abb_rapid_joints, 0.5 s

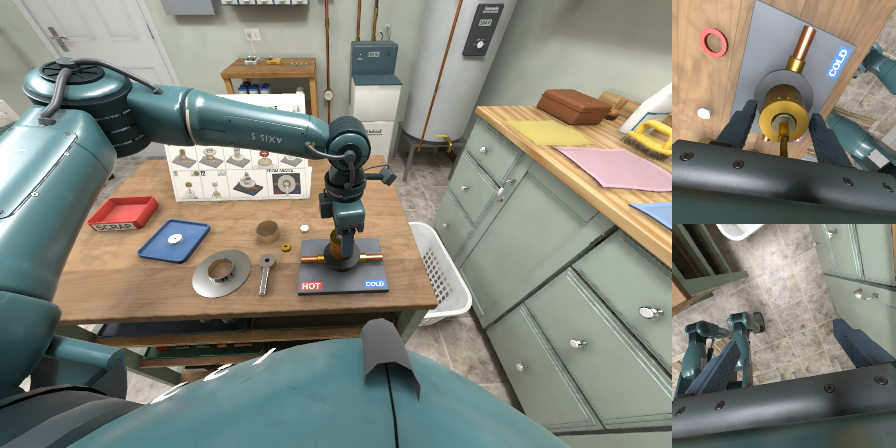R joints 28 103 -7 114 -70 104 -158, 311 -438 256, 0 0 -100, 0 -100 0, 110. L joints 102 23 -104 103 -81 79 7, 420 52 106, -1 1 -100, -94 -34 1, 62. Torso joints 341. Base. Head 10 46. Camera 109 14 470, 69 12 -72, 17 -99 0
T_ROB_R: MoveAbsJ [27.6,103.3,-7.3,114.0,-70.2,103.7,-157.7], vmax, fine, tool0;
T_ROB_R: g_MoveTo 110.0;
T_ROB_L: MoveAbsJ [101.9,23.2,-104.3,102.6,-80.7,79.0,6.6], vmax, fine, tool0;
T_ROB_L: g_MoveTo 62.2;
Set_torso [340.5];
Set_base [0.0,0.0,0.0];
Set_head [9.7,45.7];

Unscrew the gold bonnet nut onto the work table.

T_ROB_R: MoveAbsJ [27.5,103.4,-7.1,113.9,-70.1,103.8,-157.7], vmax, fine, tool0;
T_ROB_L: MoveAbsJ [99.6,23.9,-101.4,102.8,-82.6,81.3,-56.3], vmax, fine, tool0;
Set_base [-0.2,0.1,0.0];
